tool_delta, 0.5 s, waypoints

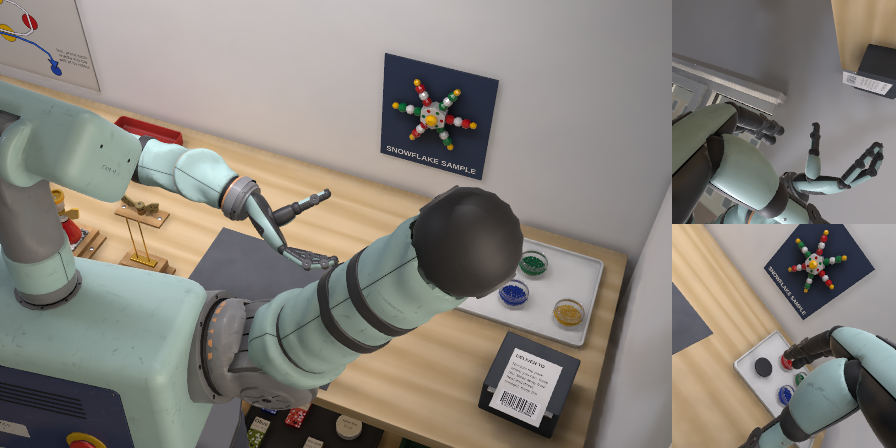R 128 913 725, -1 100 -2, 23 2 97, 81, tips 13 -10 103, 18 89 104, 3 90 105. L -18 860 771, 99 -10 6, -9 -41 91, 81, tips 13 10 103, 18 -89 104, 3 -90 105. Base. Camera 1154, -1 74 67, 100 1 0

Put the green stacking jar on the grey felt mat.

R500500499500500500500 L559541470447551311500t500500500i500500500m500500500 B500500500
